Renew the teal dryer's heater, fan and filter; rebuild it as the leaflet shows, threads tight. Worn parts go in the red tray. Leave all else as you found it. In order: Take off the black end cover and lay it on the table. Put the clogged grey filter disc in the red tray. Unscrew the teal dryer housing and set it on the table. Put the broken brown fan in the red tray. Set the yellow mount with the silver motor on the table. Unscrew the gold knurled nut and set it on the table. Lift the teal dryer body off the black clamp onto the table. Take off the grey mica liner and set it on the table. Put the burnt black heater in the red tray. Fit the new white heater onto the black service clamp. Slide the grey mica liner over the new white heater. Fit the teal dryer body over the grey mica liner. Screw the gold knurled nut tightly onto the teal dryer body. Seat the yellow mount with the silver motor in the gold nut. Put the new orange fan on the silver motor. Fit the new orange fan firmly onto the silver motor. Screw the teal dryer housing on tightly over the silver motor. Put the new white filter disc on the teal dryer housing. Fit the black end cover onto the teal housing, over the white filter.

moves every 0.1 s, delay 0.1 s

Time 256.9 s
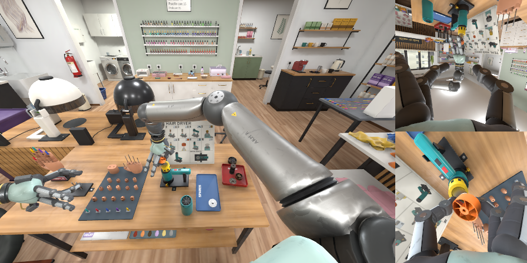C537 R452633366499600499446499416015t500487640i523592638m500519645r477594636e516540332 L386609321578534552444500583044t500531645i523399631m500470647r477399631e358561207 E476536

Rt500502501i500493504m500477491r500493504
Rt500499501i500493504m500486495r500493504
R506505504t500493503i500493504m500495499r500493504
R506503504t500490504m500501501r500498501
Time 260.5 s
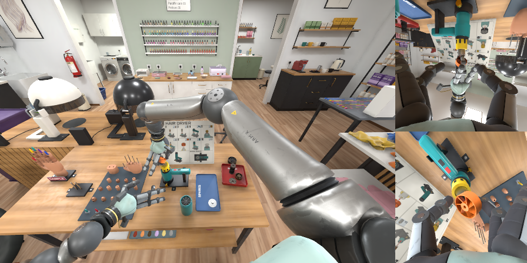C537 R452632367500600500446500416031t500475645i523603629m500524647r477601631e515538331 L443633328528534590405500530061t500540645i523399631m500461647r477399631e365590215 E476536

Rm500499500 L532510499500479501500e557572524
L530510505500479501500e575575522
L529511511501479501500e588567524
L526510517501480501500e592554520
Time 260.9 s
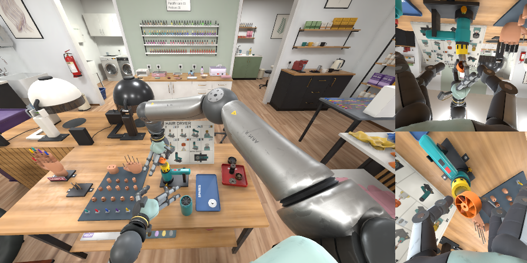C537 R452632367500600500446500416031t500475645i523603629m500524647r477601631e515538331 L455638328501535594400501501061t500540645i523399631m500461647r477399631e387618224 E476536

L520508522500482501500e587539512
L511505526500486501500e570524506
L503503527501490501500e549513503
R500499499 L497502524e529506501
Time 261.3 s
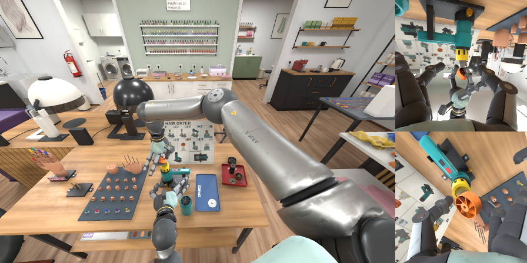C537 R452632367500600500446500416031t500475645i523603629m500523647r477601631e515538331 L462641336479535591403501478061t500540645i523399631m500461647r477399631e422636230 E476536

L495501519e515503499
L496499511500500500500e506501500
hold
hold
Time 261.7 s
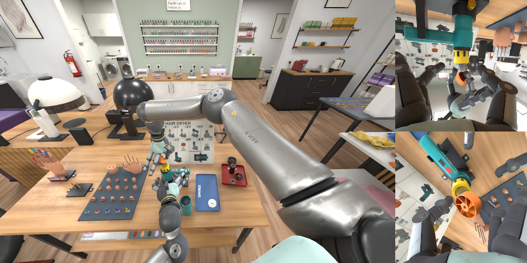C537 R452632367500600500446500416031t500475645i523603629m500523647r477601631e515538331 L461643346473535590404500471061t500540645i523399631m500461647r477399631e431638230 E476536

L500499499
hold
hold
L500499500
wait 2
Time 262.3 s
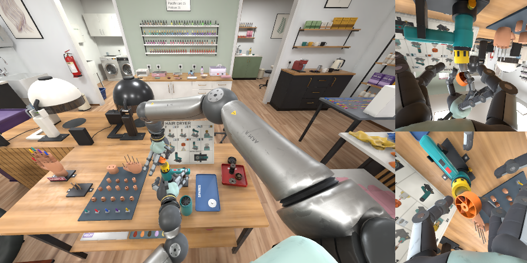C537 R452632367500600500446500416031t500475645i523603629m500523647r477601631e515538331 L461643346473535590404500471061t500540645i523399631m500461647r477399631e430638230 E476536

hold
Rt500503500i500499501r500499501
Rt500505500i500490508r500492506
Ri500482513r500484511
Ri500485510
Ri500478512r500474513
